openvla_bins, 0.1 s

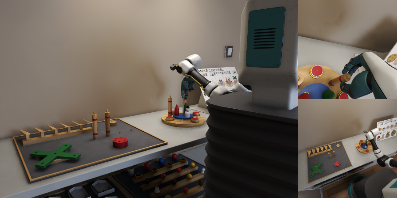R 207 -15 1368, -1 98 18, -3 -18 98, 18, tips 15 30 124, 24 63 126, 6 64 125, -10 42 56, -22 42 51. Base. Camera 1205, 0 -98 -20

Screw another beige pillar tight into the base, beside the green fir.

128 128 128 129 87 121 50 128 128 128 128 128 128 128 127 128 128 128 128 128 128 128 128 128 128
